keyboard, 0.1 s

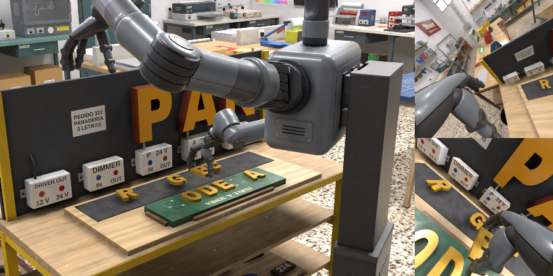R -25 697 1789, 0 100 0, -71 0 71, 70, tips 16 3 124, 27 90 125, 6 90 125, -14 43 56. L -289 252 1368, 0 100 0, 88 0 -48, 96, tips 17 13 122, 29 -106 123, 6 -107 125, -18 -107 121. Camera 793, 0 31 95, 100 1 0

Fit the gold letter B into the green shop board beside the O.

R> a14 s26 e1 x15
